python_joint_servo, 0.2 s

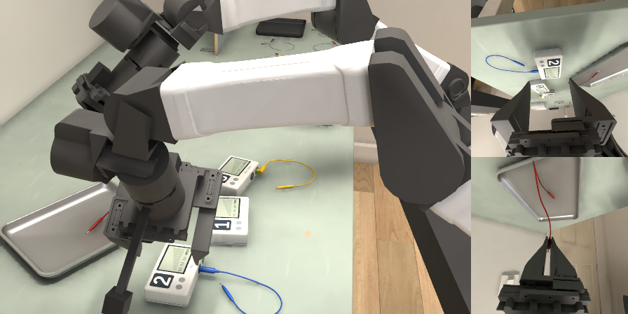R joints 24 60 35 39 89 -1, 649 -41 128, 65 30 -69, -42 91 0, 7. L joints 15 53 50 71 56 -83, 530 116 81, -6 -56 -82, 99 -15 3, 75. Camera 430 650 542, 2 -86 -51, -100 -3 1
right.servo_j([0.411, 1.045, 0.619, 0.673, 1.553, -0.019])
right.gripper.move(0.007)
left.servo_j([0.254, 0.927, 0.877, 1.238, 0.976, -1.441])
left.gripper.move(0.075)

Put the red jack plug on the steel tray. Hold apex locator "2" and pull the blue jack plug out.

right.servo_j([0.411, 1.129, 0.598, 0.681, 1.553, -0.019])
right.gripper.move(0.000)
